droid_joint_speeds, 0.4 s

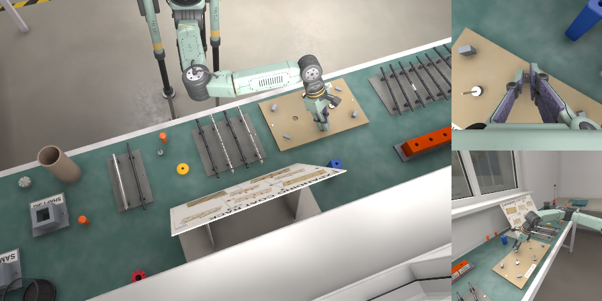R joints 14 97 -79 92 -106 79 47, 788 357 49, 44 29 -85, 54 -84 0, 11. Torso joints 589. Base. Camera 1230 -176 1094, -39 14 -91, 29 96 2

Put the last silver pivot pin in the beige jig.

[-0.01, 0.04, 0.04, -0.03, 0.04, 0.03, -0.02, 0.88, 0.000, 0.000, 0.000, 0.000]
